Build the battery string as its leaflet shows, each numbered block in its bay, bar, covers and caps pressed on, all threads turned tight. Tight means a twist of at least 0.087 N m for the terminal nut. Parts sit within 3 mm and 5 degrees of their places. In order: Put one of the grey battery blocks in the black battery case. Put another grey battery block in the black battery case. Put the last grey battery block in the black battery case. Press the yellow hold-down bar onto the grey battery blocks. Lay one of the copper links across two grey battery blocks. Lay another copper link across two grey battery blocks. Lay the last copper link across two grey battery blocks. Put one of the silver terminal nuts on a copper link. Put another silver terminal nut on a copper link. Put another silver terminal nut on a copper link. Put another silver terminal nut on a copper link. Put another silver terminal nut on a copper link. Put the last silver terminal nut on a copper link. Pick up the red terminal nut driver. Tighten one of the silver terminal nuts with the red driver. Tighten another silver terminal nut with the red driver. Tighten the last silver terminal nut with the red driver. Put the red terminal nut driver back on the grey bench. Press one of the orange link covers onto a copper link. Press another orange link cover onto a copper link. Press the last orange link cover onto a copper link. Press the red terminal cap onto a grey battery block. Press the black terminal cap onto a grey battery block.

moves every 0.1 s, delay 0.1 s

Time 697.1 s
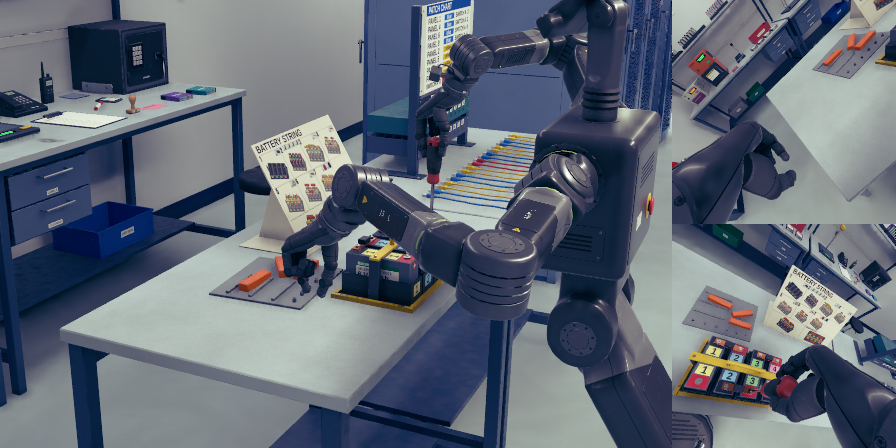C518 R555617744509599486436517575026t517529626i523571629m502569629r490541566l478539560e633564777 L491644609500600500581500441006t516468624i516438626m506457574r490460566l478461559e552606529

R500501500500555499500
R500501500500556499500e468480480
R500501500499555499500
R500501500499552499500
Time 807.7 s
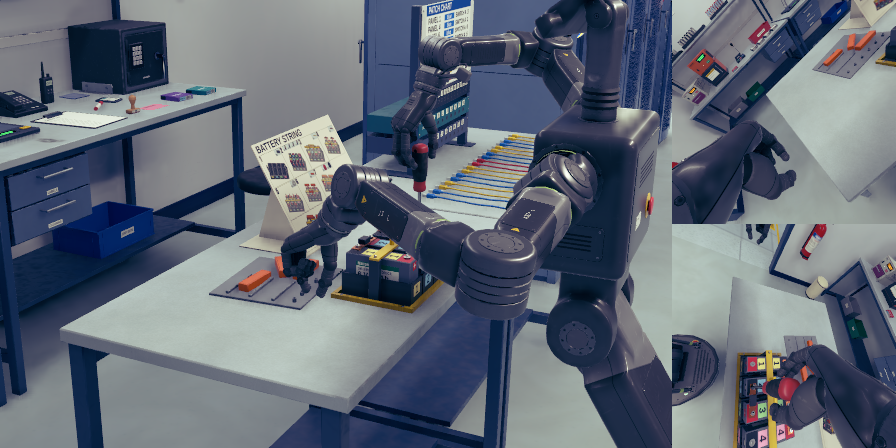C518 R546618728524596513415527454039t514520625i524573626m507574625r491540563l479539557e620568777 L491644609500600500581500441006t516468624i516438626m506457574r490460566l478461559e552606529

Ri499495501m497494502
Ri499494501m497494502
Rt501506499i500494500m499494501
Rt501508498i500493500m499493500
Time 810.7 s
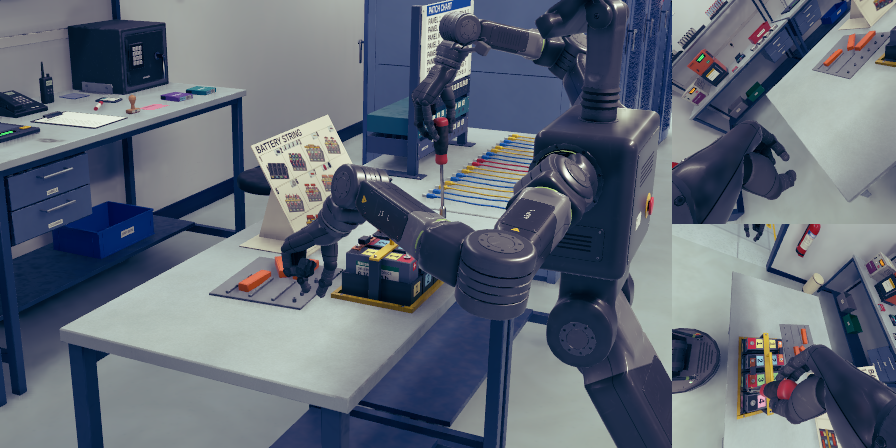C518 R560607748524596512414527457024t517527625i522565628m502567629r491540564l479539558e636572780 L491644609500600500581500441006t516468624i516438626m506457574r490460566l478461559e552606529

R534510552501505499500e538529504
R533511551500506499500e535527501
R533513551500506498500
R533514552501506499500
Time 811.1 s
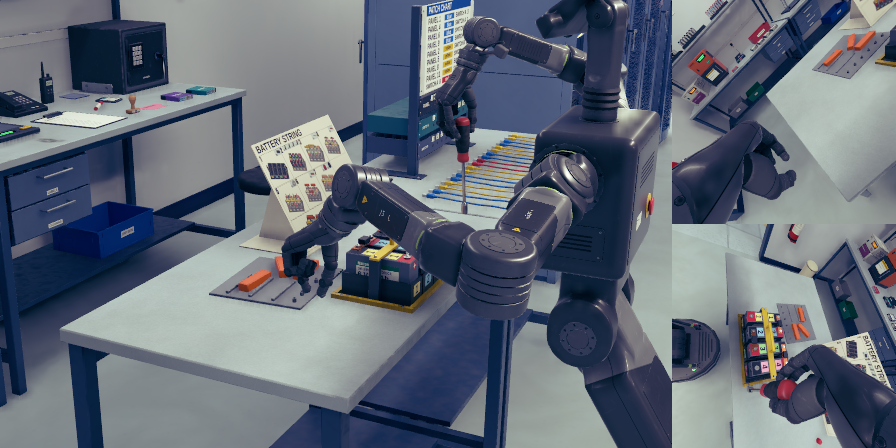C518 R575612770526596510411528464024t517527625i522565628m502567629r491540564l479539558e653584782 L491644609500600500581500441006t516468624i516438626m506457574r490460566l478461559e552606529

R533515552501505499500
R533514552501505499500
R533514552501506499500
R533514552501506499500
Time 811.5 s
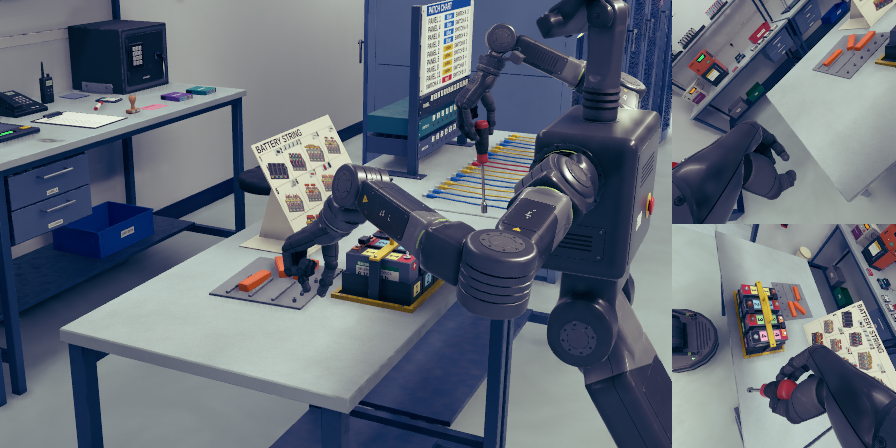C518 R589618792527596508409529472024t517527625i522565628m502567629r491540564l479539558e664594780 L491644609500600500581500441006t516468624i516438626m506457574r490460566l478461559e552606529

R532513551501505499500
R532514550501505498500
R531514549501506498500
R529512546501505499500
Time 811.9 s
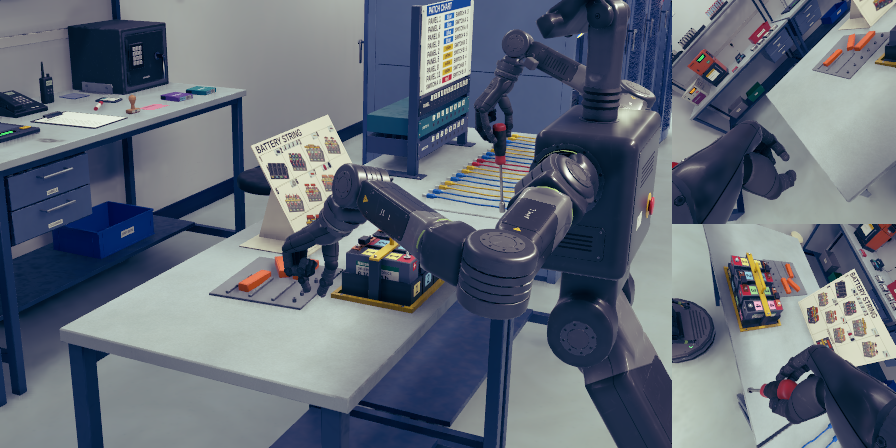C518 R604625813529595506407530479024t517527625i522565628m502567629r491540564l479539558e669599778 L492644609500600500581500441006t516468624i516438626m506457574r490460566l478461559e552606529

R523509537501504499500
R515506526
R506502513501501499500
hold
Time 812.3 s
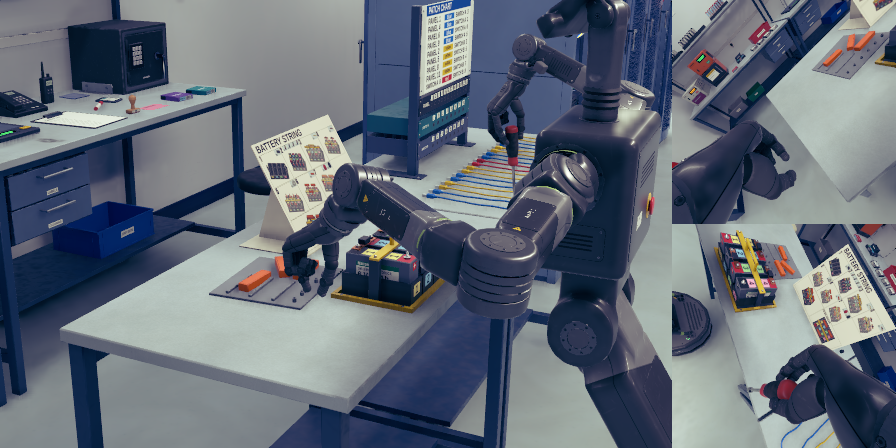C518 R613629827530595504406531484024t517527625i522565628m502567629r491540564l479539558e669599778 L492644609500600500581500441006t516468624i516438626m506457574r490460566l478461559e552606529

hold
hold
hold
hold
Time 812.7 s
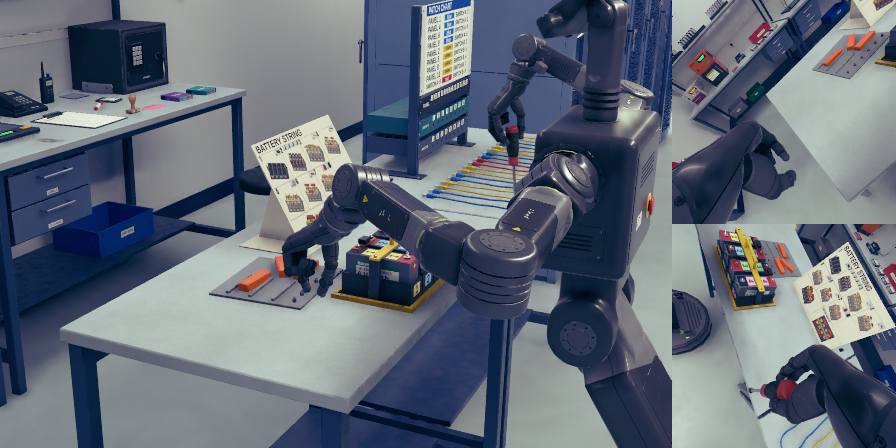C518 R613629827531595505406531484024t517527625i522565628m502567629r491540564l479539558e669599778 L491644609500600500581500441006t516468624i516438626m506457574r490460566l478461559e552606529

R498498499
R497498499
hold
hold
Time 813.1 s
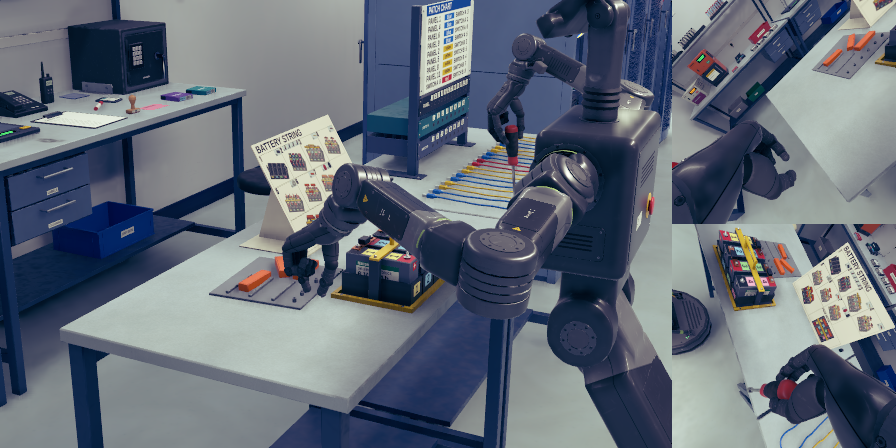C518 R613629827531595505406531484024t517527625i522565628m502567629r491540564l479539558e669599778 L492644609500600500581500441006t516468624i516438626m506457574r490460566l478461559e552606529

R499499499
hold
B500499502
B498495509
B495489521
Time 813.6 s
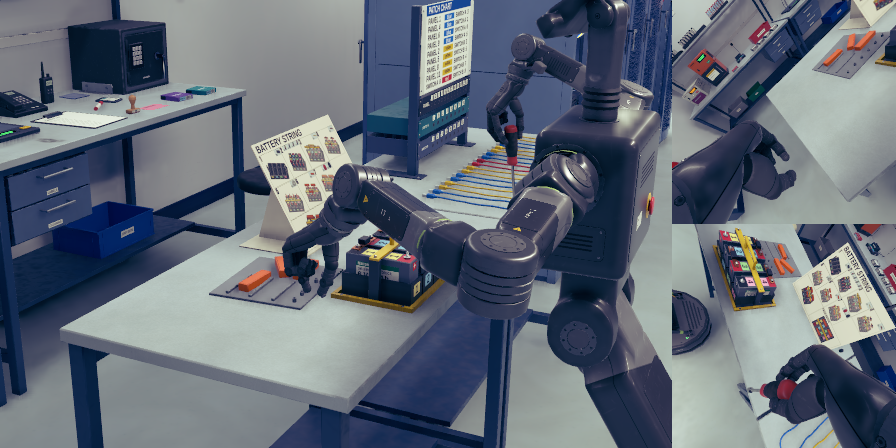C518 R612629827531595505406531484024t517527625i522565628m502567629r491540564l479539558e668599779 L492644609500600500581500442006t516468624i516438626m506457574r490460566l478461559e553606529

B493483533
B492477544
B490471554
B488466563
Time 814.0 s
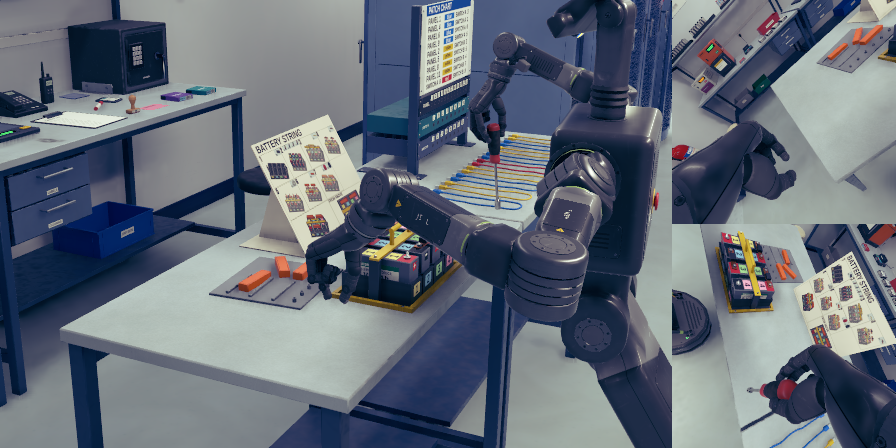C518 R599628831530595508409531474024t517527625i522565628m502567629r491540564l479539558e662599788 L503644602500600500587500451006t516468624i516438626m506457574r490460566l478461559e569606529

B487463569
B486460575
B486458578
B486457579
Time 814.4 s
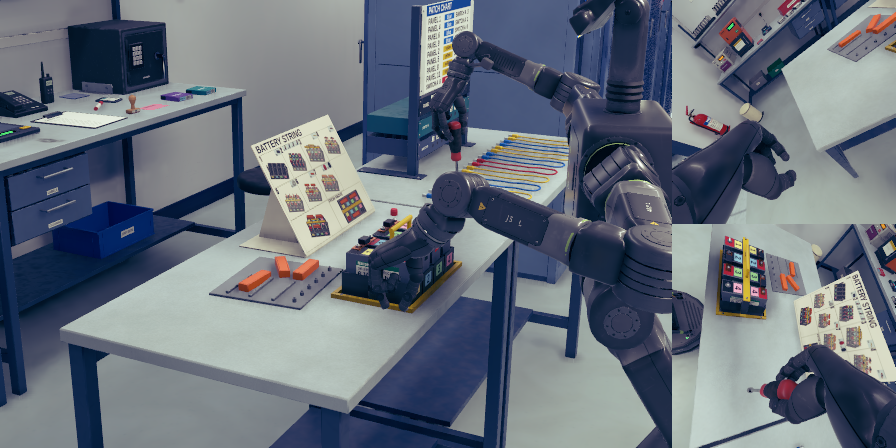C518 R574629837528595514416531456024t517527625i522565628m502567629r491540564l479539558e645599806 L528644592500600500595500470006t516468624i516438626m506457574r490460566l478461559e605606534

B486457579
B486458579
B487460575
B488464568
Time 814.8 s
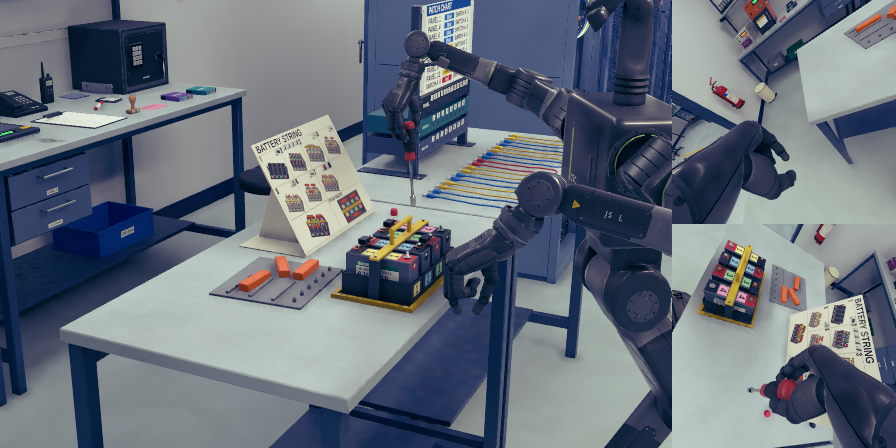C518 R545629837524595520428531437024t517527625i522565628m502567629r491540564l479539558e621598824 L556643588500600500600500493006t516468624i516438626m506457574r490460566l478461559e646606549

B489467562
B490472553
B491477544
B493483532
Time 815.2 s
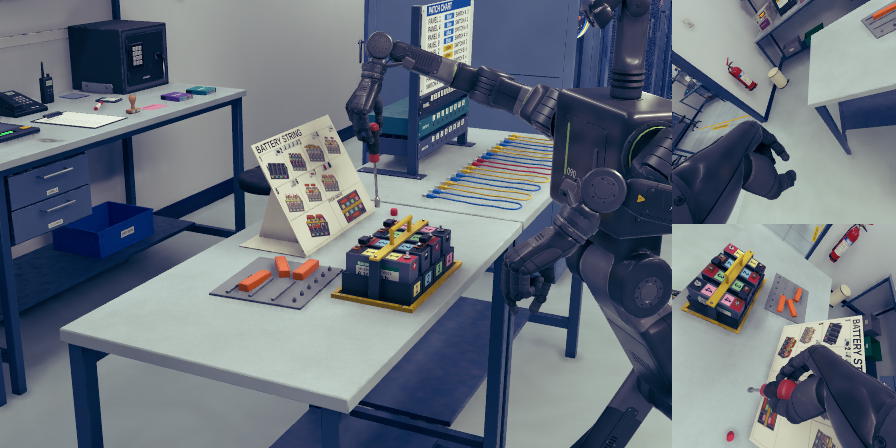C518 R523629833520595524441531426024t517527625i522565628m502567629r491540564l479539558e599598833 L578644590500600500599500510006t516468624i516438626m506457574r490460566l478461559e675606568

B496489521
B498495510
hold
hold
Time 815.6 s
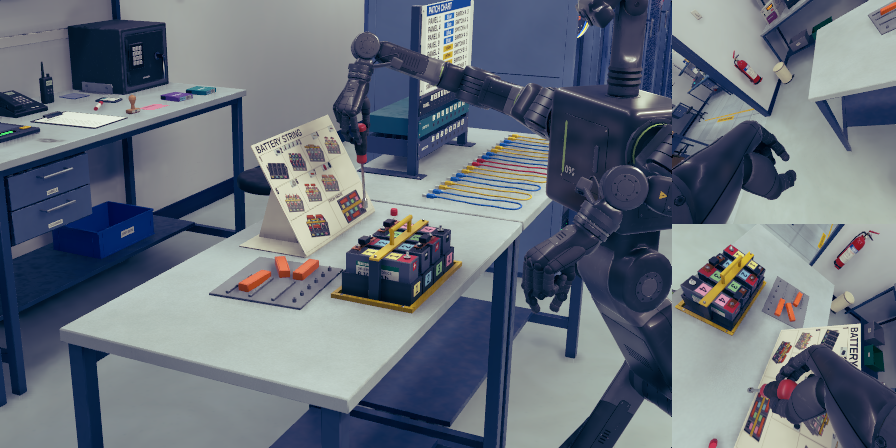C518 R517629831518595525444531423024t517527625i522565628m502567629r491540564l479539558e591599835 L585644591500600500599500516006t516468624i516438626m506457574r490460566l478461559e685606576

hold
hold
hold
hold
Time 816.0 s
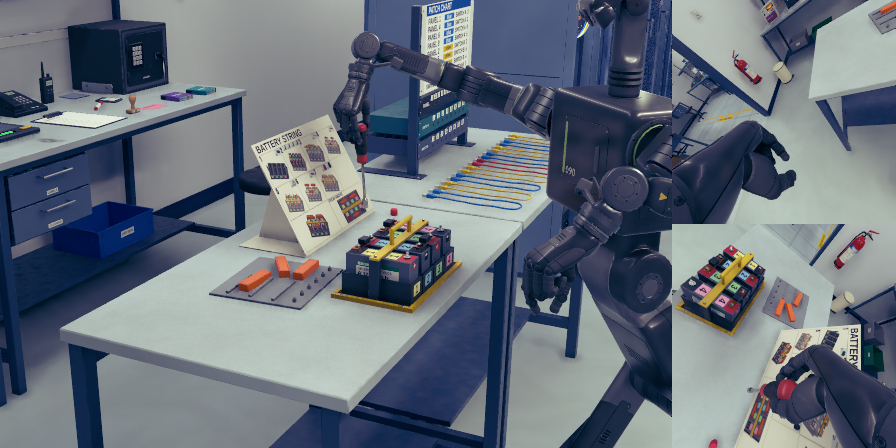C518 R517629830518595525444531423024t517527625i522565628m502567629r491540564l479539558e591599835 L585644590500600500599500515006t516468624i516438626m506457574r490460566l478461559e684606576

hold
hold
R499503493498500502500
R499508488497500503500
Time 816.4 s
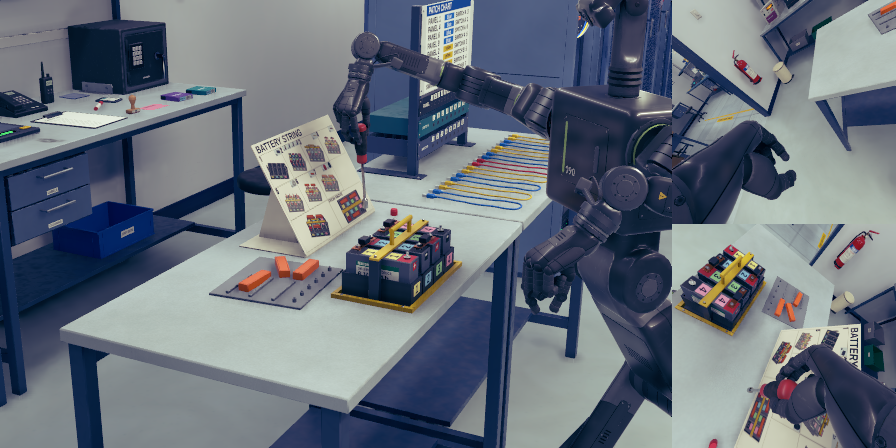C518 R517629830518595525444531423024t517527625i522565628m502567629r491540564l479539558e591599835 L584644590500600500599500515006t516468624i516438626m506457574r490460566l478461559e684606576

R500514490498500503500
R500517494499500502500
R499517497
R499513499
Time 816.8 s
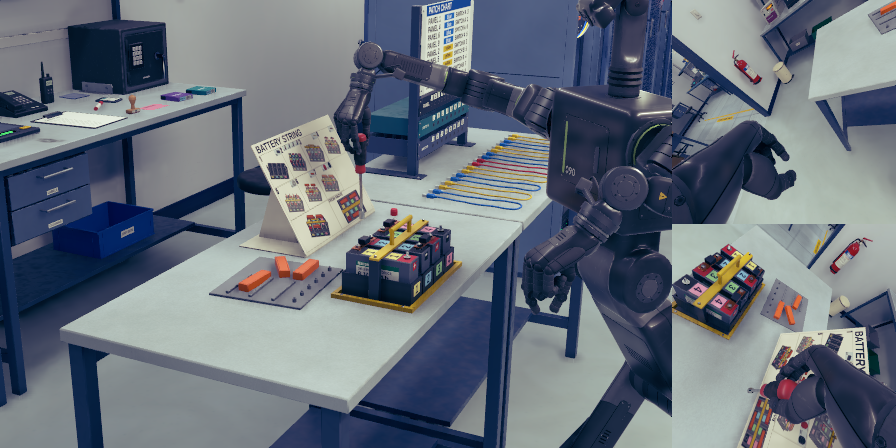C518 R517635827515596522443527422024t517527625i522565628m502567629r491540564l479539558e594601836 L585644590500600500599500515006t516468624i516438626m506457574r490460566l478461559e684606576

R500508499
R500502499
hold
hold
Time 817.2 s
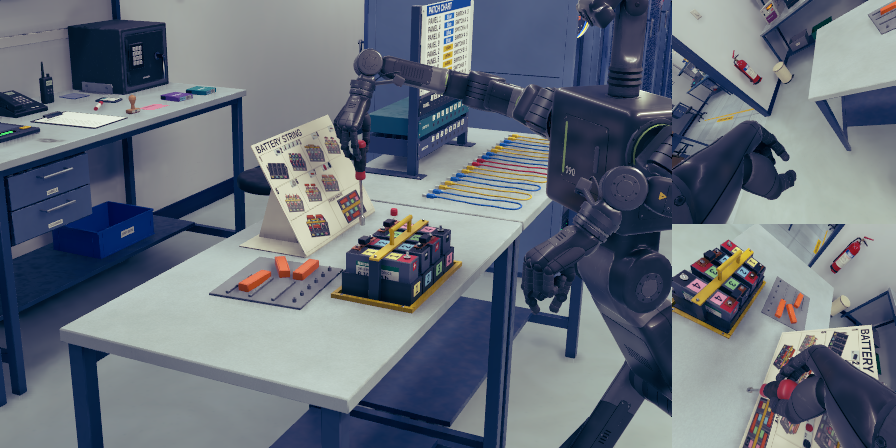C518 R517639827515596522443526422024t517527625i522565628m502567629r491540564l479539558e595602837 L584644590500600500599500515006t516468624i516438626m506457574r490460566l478461559e684606576

hold
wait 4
R500502501499500501500
R500506503498500502500
R500508504498500502500
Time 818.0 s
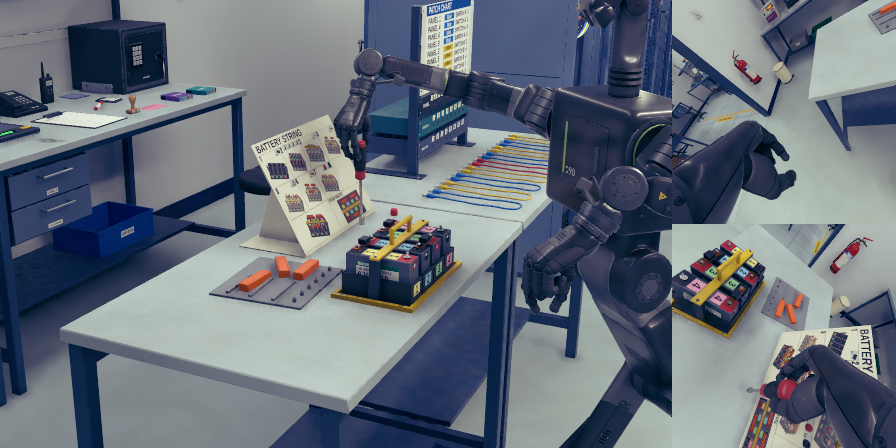C518 R517639827514597522443526422024t517527625i522565628m502567629r491540564l479539558e595602837 L584644590500600500599500515006t516468624i516438626m506457574r490460566l478461559e684606576

R500507504498500502500
R501507504498500502500
R501507503
R500504501499500501500
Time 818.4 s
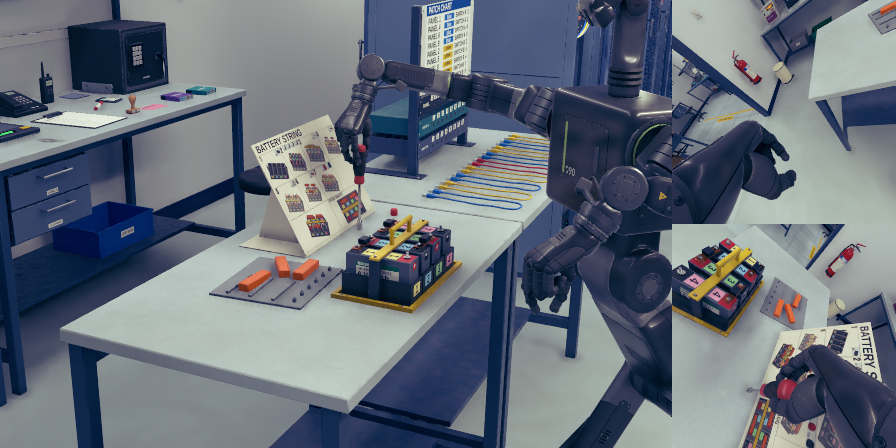C518 R517642829511598518442521421024t517527625i522565628m502567629r491540564l479539558e598603837 L584644590500600500599500515006t516468624i516438626m506457574r490460566l478461559e684606576

hold
hold
Rt498502499i499493498m501494498
Rt499501500i500498500m500498500
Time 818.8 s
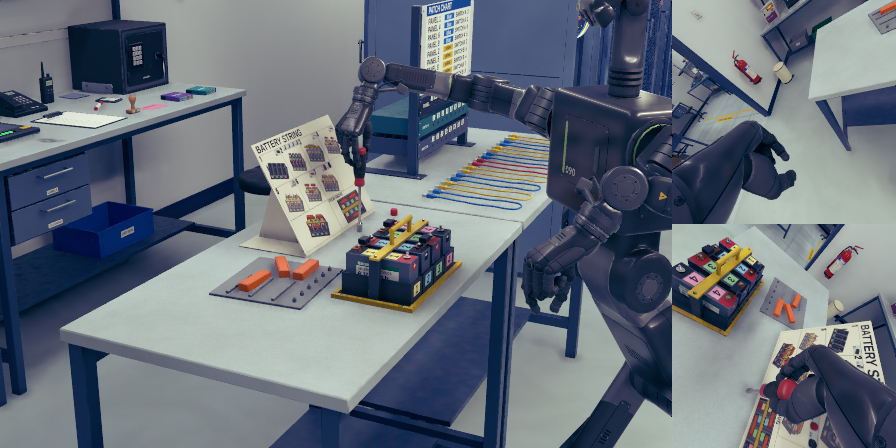C518 R517644829510598518442520421024t517527625i522565628m502567629r491540564l479539558e598604838 L585644590500600500599500515006t516468624i516438626m506457574r490460566l478461559e684606576

Rt501500500i500501500m500501500
Rt501502500
hold
hold
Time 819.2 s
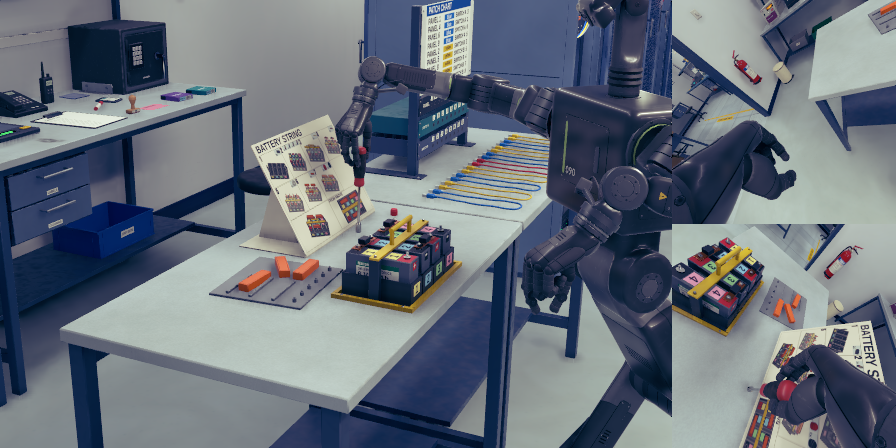C518 R517644829510598518442520421028t517525626i522567628m502568629r491540564l479539558e598604838 L585644590500600500599500515006t516468624i516438626m506457574r490460566l478461559e684606576

R501500498502500500500
R510499490508498501500
R521498482515497504500
R530501476518495510500e536521506
R534506474516494515500t500503500e546525505
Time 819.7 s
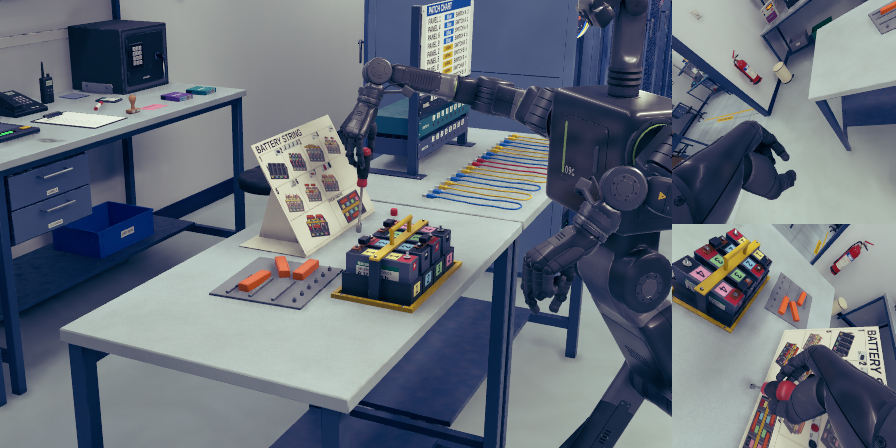C518 R521644826507596529444527422028t517525626i522567628m502568629r491540564l479539558e603606839 L584644590500600500599500515006t516468624i516438626m506457574r490460566l478461559e684606576

R535511474513493516500t500503499e548528501
R534514475510494515500i500499500
R531517476503496512500t499502499
R530521477496498508500i500498500
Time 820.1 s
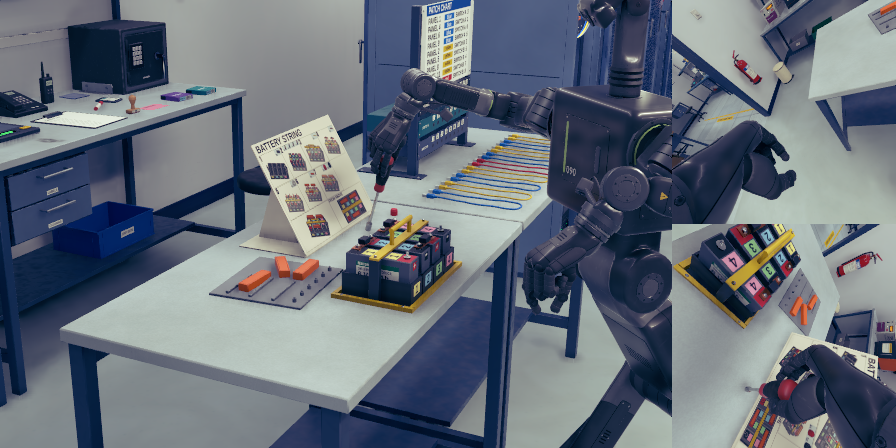C518 R535647817483587547443531424027t517526625i522567628m502568629r491540564l479539558e623617839 L585644590500600500599500515006t516468624i516438626m506457574r490460566l478461559e684606576

R527524480492499505500
R525526482490500503500e539522486
R524529484489500503500i499498499
R522531485489500503500e539510484
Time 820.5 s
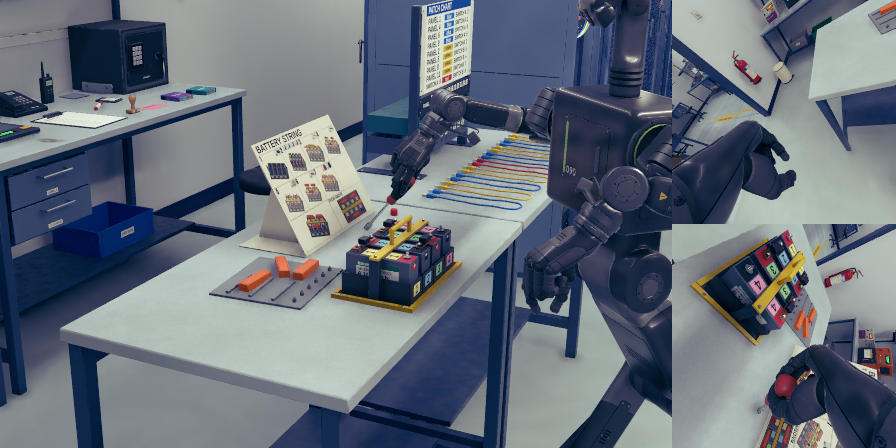C518 R546657808474588540442519421026t517526625i522567628m502568629r491540564l479539558e640625835 L585644590500600500599500515006t516468624i516438626m506457574r490460566l478461559e684606576

R519533487490500502500e536496489
R516534489490500502500e528486493
R513536491491500500500t498506498i502490497m504490495r499500501l500500501e518480499
R511536492494500499500t499510498i502488497m504488495r499501499l500501499e505479503
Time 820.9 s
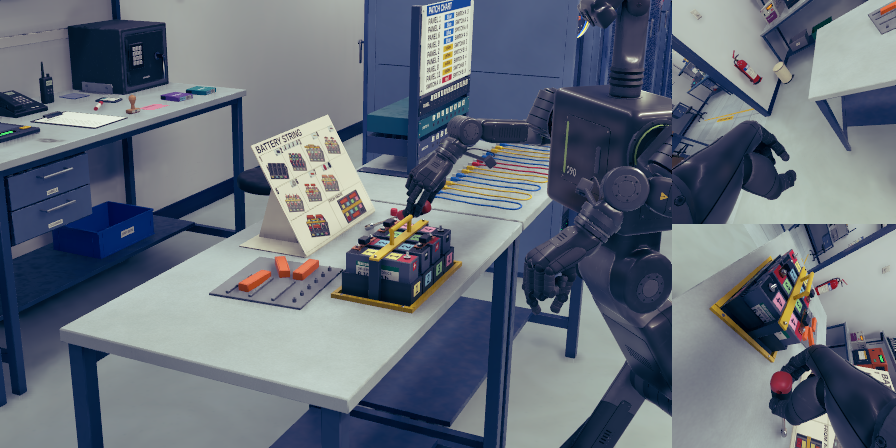C518 R555671802471592526441504419026t517526625i521567627m502568629r491540564l479539558e655625830 L585644590500600500599500515006t516468624i516438626m506457574r490460566l478461559e684606576

R507530494496500498500r500500497l501500497e497482506
R504523497t500511498i500493498m501493498l501501497e493484507
R502519498498500498500t501511498i499495498r500500497e489485508
R501516498499500498500t501510498m500495499r500501498l500501498e488486508
